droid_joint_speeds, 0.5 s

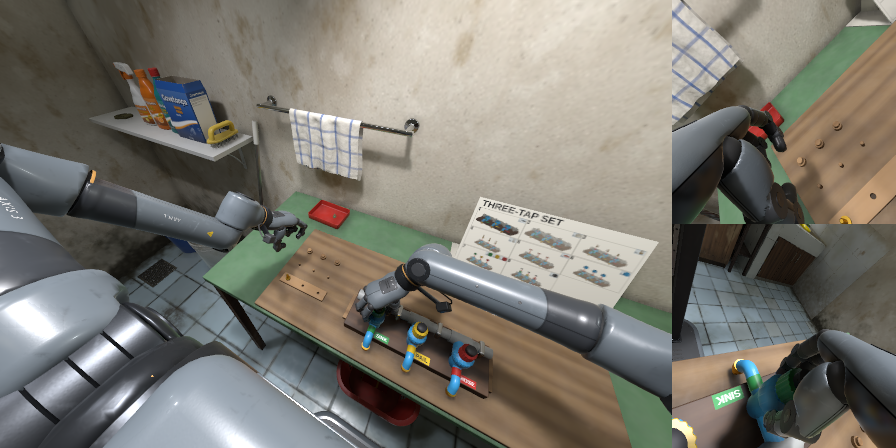R joints 67 35 -82 101 104 -55 -62, 411 72 107, 2 1 -100, -62 78 0, 37, tips 17 20 124, 26 75 125, 6 73 124, -14 42 56. L joints -9 118 -35 126 17 -10 87, 455 385 181, 1 0 -100, -99 16 -1, 22, tips 18 -20 108, 26 -73 109, 6 -44 75, -13 -40 66. Torso joints 743. Base. Camera 122 40 702, 63 35 -69, 48 -88 0

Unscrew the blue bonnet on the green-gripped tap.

[0.23, -0.68, -0.05, -0.73, 0.14, -1.19, -1.74, 0.78, 0.002, 0.015, -0.003, -0.002, -0.007, -0.001, 0.000, -0.007, -0.001, 0.000, 0.000, 0.000, 0.00, -0.01, 0.00, 0.00, 0.00, -0.01, 0.00, 0.77, 0.000, 0.000, 0.000, 0.000, 0.000, 0.000, 0.000, 0.000, 0.000, 0.000, 0.000, 0.000, 0.002, 0.000, 0.000, 0.000]
